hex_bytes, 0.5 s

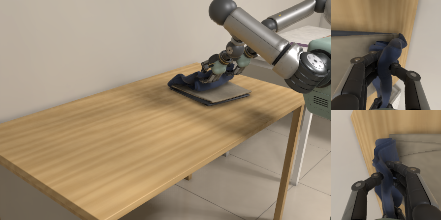R 337 608 1977, -46 71 53, 47 70 -54, 4, tips 0 -8 142, 23 7 144, 0 14 146, -23 9 145. L 212 612 1863, -45 72 53, -47 -69 55, 4, tips 0 8 142, 23 -9 145, 0 -14 146, -23 -9 145. Base. Camera 721, 2 39 92, 100 -6 0

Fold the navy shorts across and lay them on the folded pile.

8009B47CA899801815FFF80080080080080080080080080080080080080464A7C17517F9801FFF800800800800800800800800800800800800800800800
